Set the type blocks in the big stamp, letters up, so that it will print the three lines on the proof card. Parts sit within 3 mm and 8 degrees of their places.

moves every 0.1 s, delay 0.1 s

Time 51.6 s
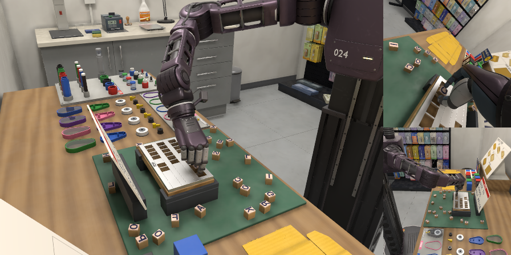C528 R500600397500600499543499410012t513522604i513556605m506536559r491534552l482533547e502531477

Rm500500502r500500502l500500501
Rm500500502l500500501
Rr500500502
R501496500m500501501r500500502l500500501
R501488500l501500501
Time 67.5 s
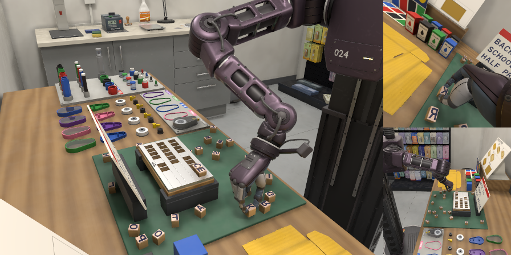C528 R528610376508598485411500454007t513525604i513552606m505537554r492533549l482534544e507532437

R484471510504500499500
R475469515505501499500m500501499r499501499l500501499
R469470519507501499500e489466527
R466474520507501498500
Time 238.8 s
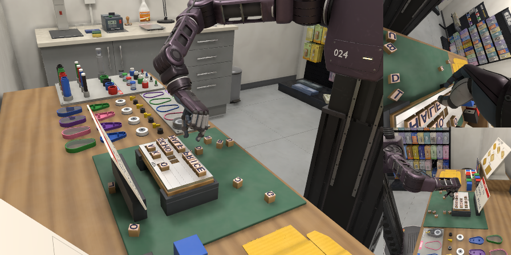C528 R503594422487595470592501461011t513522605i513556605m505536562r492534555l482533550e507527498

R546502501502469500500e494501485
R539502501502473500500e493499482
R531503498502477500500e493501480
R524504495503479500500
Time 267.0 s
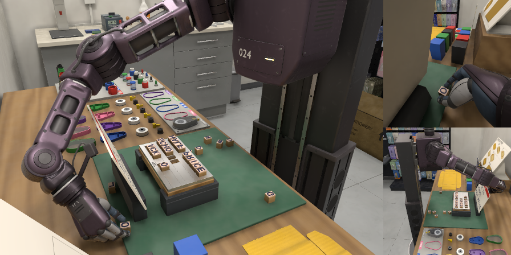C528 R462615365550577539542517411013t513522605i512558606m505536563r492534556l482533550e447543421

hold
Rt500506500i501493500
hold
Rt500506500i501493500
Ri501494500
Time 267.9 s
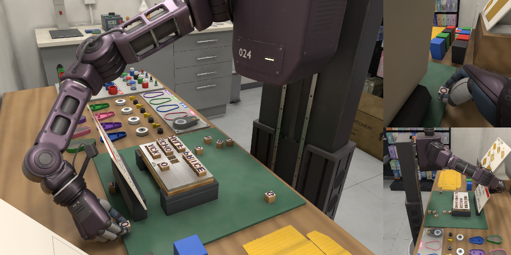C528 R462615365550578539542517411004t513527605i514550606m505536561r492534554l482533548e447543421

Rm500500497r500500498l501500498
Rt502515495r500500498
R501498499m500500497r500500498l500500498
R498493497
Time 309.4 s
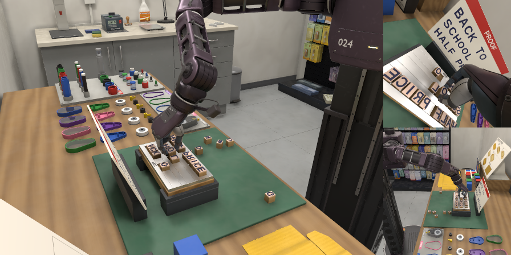C528 R484597411506596526410517459008t513524604i513551606m506538553r491535547l482535543e501515467

R500502497
R500501495499500500500
R500501498492500502500
R502502503485500504500
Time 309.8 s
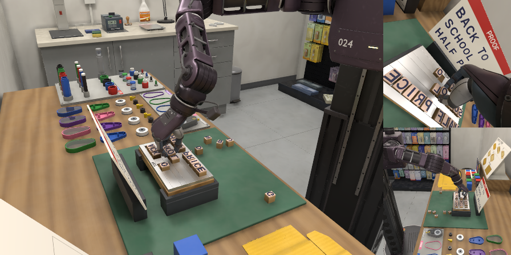C528 R483598409505597523410514458008t513524604i513551606m506538553r491535547l482535543e501516468

R502503507481500504500
R503504506482500504500e504508528
R502503504489500503500e503505518
hold
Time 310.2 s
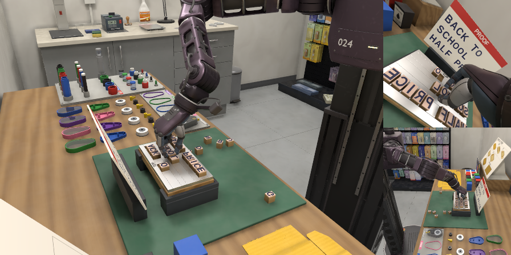C528 R484600411500600501410500456008t513524604i513551606m506538553r491535547l482535543e502519478

R502501500
hold
hold
hold
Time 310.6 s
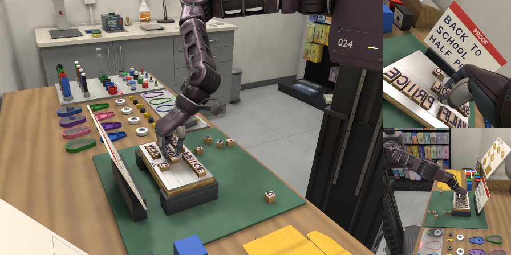C528 R484600411499600500410500456008t513524604i513551606m506538553r491535547l482535543e502519479

Rt500507498i501493498
Rt500499500i500499500
Rt500498500i500502500
Rt500496500i500504500
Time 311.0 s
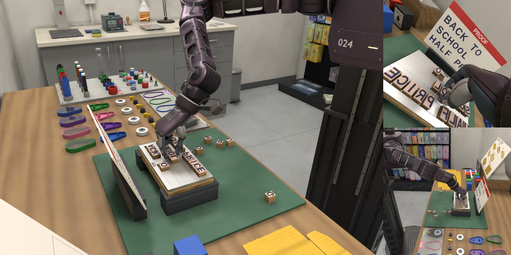C528 R484600411500600500410500456010t513523604i513553606m506538553r491535547l482535543e502519479

Rt500495500i500507499m500500502r500500501l500500501
Rt500497500m500499504r500498503l501498502
Rt500499500i500504500m500500505r500499505l500498504
Rt500501500i500501500m500500505l500499503
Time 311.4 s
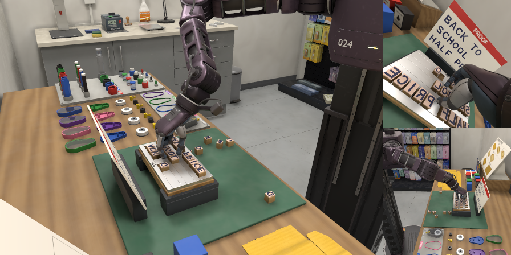C528 R484600411500600500410500456017t513519604i513559605m506537556r492534550l482533545e502519479

Ri500499500m500500505r500500503l500500502
Rm500499504l500501503
Rr500500502
Rl500500501
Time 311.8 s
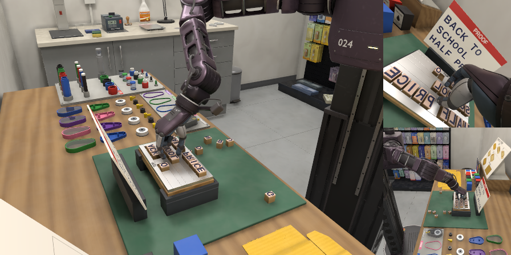C528 R484600411500600500410500456015t513520604i513559605m506536561r492534553l482534548e502519479

Rr500500502l500500501
R501498500r500500502
R501492500
R501485500
R505481503500498500500l501499500
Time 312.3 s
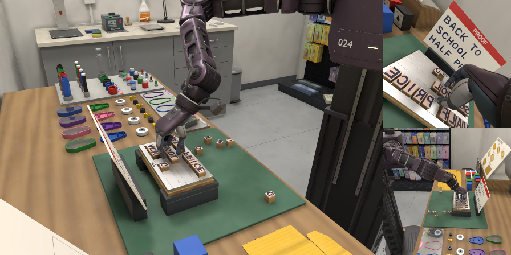C528 R484599411500600500410500456015t513520604i513559605m506536562r492534555l481534549e502519479

R510482509501495500500
R518488518502491501500
R525494526503487502500l500500501
R531502533503483502500
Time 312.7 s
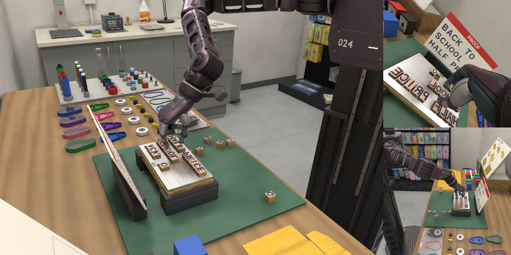C528 R487593415499600502413500451015t513520604i513559605m506536562r492534555l482533549e504516485

R535508537503480502500
R537513538504479503500e523513546
R537516538504479503500
R536518538503479504500
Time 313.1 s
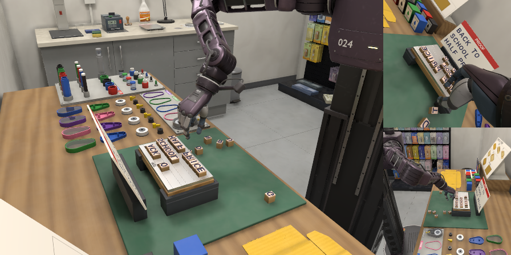C528 R502596431493600506431500428015t513520604i513559605m506536562r492534556l482533550e513519506

R535518537503479504500
R532517534503481503500
R527516530502484502500
R520513521501489502500
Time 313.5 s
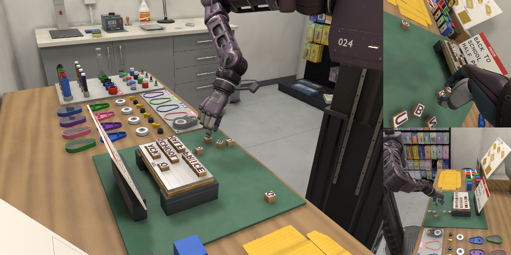C528 R514602444487599507451500413015t513520604i513559605m506536562r492534556l482533550e520520516

R513511513501493501500
R506508505
R502506501500499500500
hold
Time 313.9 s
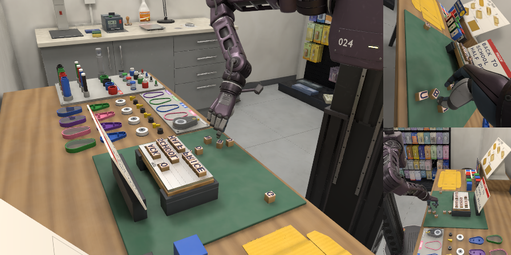C528 R519607450484599506461500408015t513520604i513559605m506536562r492534556l482533550e524520519

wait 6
R500500499
hold
hold
hold
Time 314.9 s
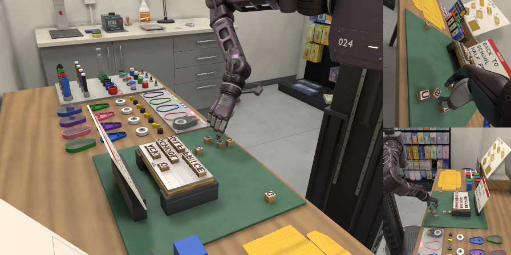C528 R519607450484599506461500408015t513520604i513559605m506536562r492534556l482533550e523520519

R500505498
R500510498501500500500
R500514498
R500514499
R501511499
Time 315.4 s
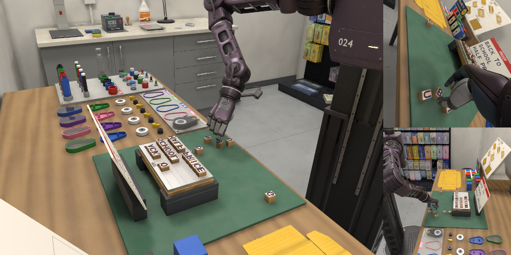C528 R519612450484599507461500408015t513520604i513559605m506536562r492534556l482533550e521522516

R501507500
hold
hold
hold
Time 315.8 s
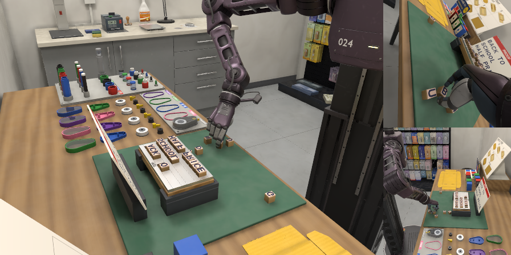C528 R519614450484599507461500408015t513520604i513559605m506536562r492534556l482533550e520523515

Rt500505500i500496500
hold
Ri500496500
Rt500504500i500495500
hold
Rt500502499i500498499
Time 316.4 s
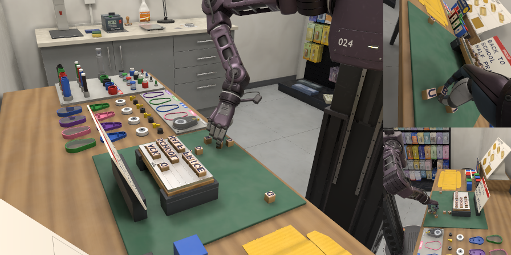C528 R519614450484599507461500408009t513524605i513555606m506536562r492534556l482533550e520523515

Rt500507498i501493498m500500499r500500499l500500499
Rt501512496i502489496m500500497r500500497l501500498
Rt501513496i502488496
Rt501513496i502487496m500500497l501500498
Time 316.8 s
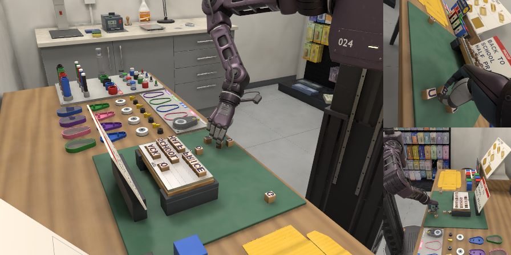C528 R519614450484599507461500408007t513525604i513553605m506536560r492534554l482533549e520523515

Rm500500497r500500498l501500498
Ri502488496r500500498
R501495499m500500497r500500498l500500498
R501487499
R500482498501496500500m500500497r500500498l500500498
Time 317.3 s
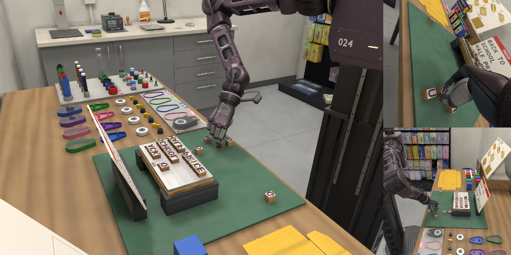C528 R519613450484599507461500408007t513526604i513553605m506536556r492534551l483533546e521522516

R499483498502490500500
R499487497503482499500
R499492495504475499500m500501499r500501498l500501498
R499495494505469499500
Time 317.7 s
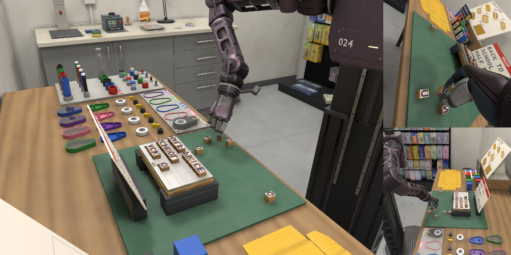C528 R519607450484598507473503404007t513526604i513553605m506536554r492533550l482533545e523519519

R499497493505466500500
R499497493505465501500e495499494
R500498493505466501500r500501499l500501499e493502492
R501498494505466501500
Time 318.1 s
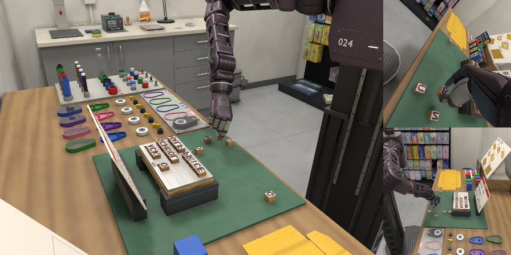C528 R518606447480598506523511403007t513526604i513553605m506537553r492534548l482534543e522518517

R501498494505465502500
R500498494505465503500
R500498494505465503500
R500498494504465503500
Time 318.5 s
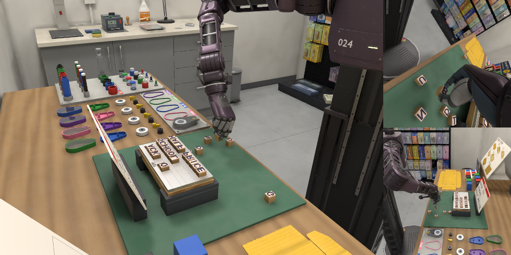C528 R517605445475597502564518425007t513526604i513553605m506537553r492535547l482535542e517518511

R500499495502465503500
R499500495501465502500
R499501496500465500500
R499502496499465497500
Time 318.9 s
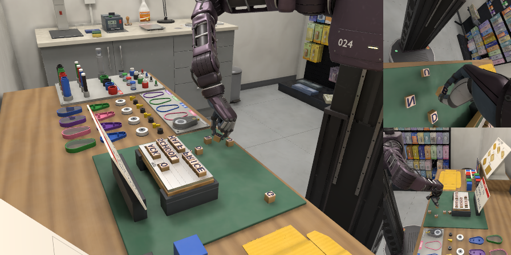C528 R517605443473596492590522464007t513526604i513553605m506537553r492535547l482535542e512519505

R498503497499466495500
R498504497500467493500
R498504496501466492500e487503470
R498505496501466492500
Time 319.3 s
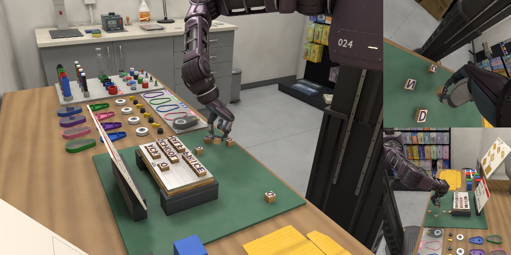C528 R516606442487597482599515508007t513526604i513553605m506537553r492535547l482535542e507521495

R498505495502466492500
R498506496503469493500e490505464
R499506496503472495500e492504466
R499509497503479497500e495505473
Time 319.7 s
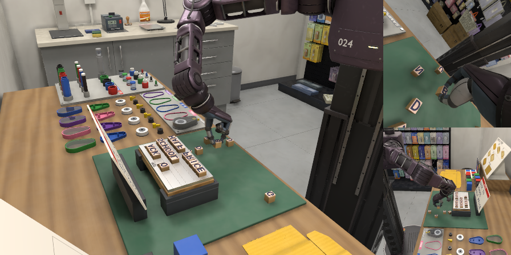C528 R516608440506598483586504551007t513526604i513553605m506537553r492535547l482535542e503523481

R500513499502487498500
R500513500501494499500
R501510500
R501506499
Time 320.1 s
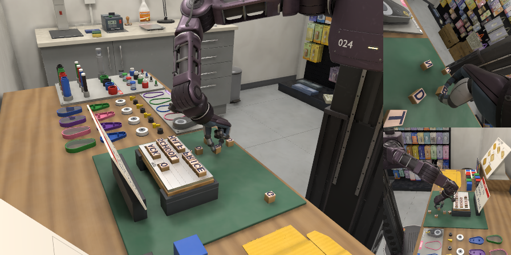C528 R515613440512598486576500565007t513526604i513553605m506537553r492535547l482535542e503526476

R501502499
hold
Rt502513496m500501500r499501500
hold
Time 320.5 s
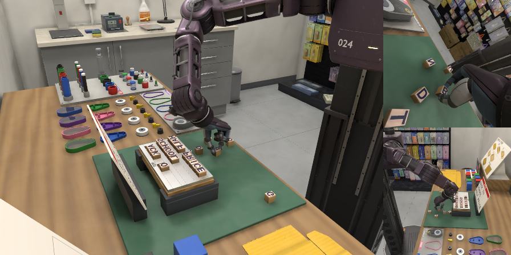C528 R515614440511598486576500565007t513526604i513553605m506537553r492535547l482535542e503527475

hold
hold
hold
R502499500
hold
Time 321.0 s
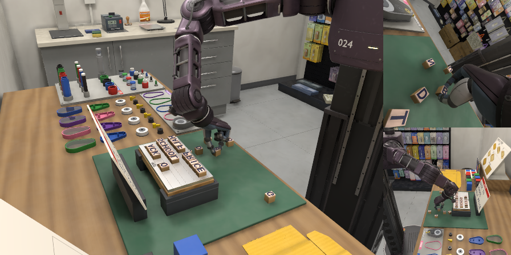C528 R516614440511598486576500565008t514526604i513553605m506538553r491536547l482535542e503526476

hold
R501500500
hold
Rt501510497i501491497
Rt500503499i500497499
Rt500499500i500501500
Rt500497500i500503500
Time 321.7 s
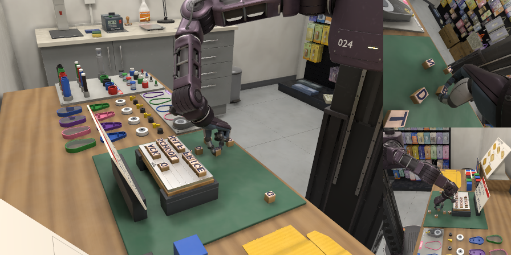C528 R516614440511598486576500564009t513525604i513554605m506538553r491536547l482535542e503527476

Rt500497500
hold
Rt500498500i500501500m500499502r500500501l500500501
Ri500501500m500499505r500499504l500499503
Rt500498500i500502500r500499503l501498505
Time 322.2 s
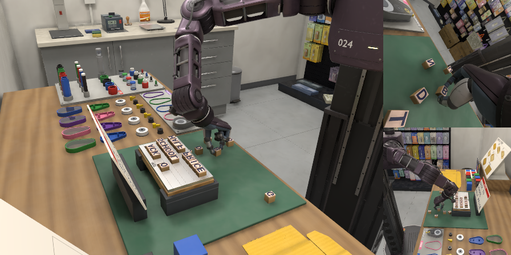C528 R516614440511598486576500564013t513522604i513557605m506538554r491536548l482535543e503527476

Rm499500505r500498505l500499503
Rm499500505r500500503
Rm500500502r500501503l500500501
Rm500500502r500500502
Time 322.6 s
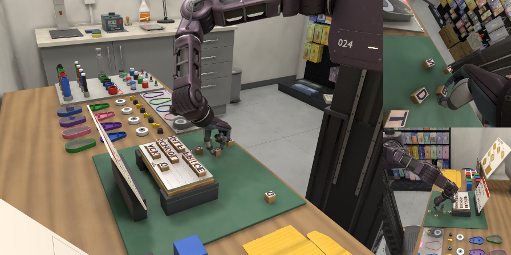C528 R516614440511598486576500564015t513520604i513559605m505537560r491534553l481534546e503527476

Rm500500502l500500502
R501495500l500500501
R501487500r500500501l500500501
R501483500501504500500r500500501l501500501
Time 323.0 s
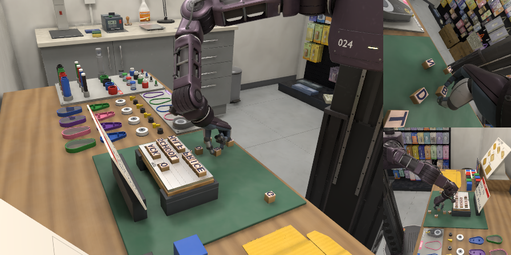C528 R516613440511598486576500565015t513520604i513559605m505537562r491534554l481533548e503525477

R502485500501510501500
R502489499502518501500
R501492499502524502500l500500501e502494514
R501494499503529501500
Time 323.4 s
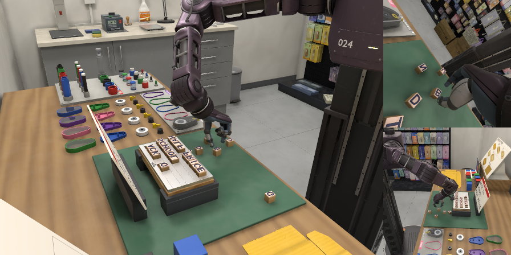C528 R516608440508599487586500550015t513520604i513559605m505537562r491534555l482533549e503523482

R502496500503532501500
R502497500504534501500
R502497500504533501500
R502497499504533500500l501499500e506497519
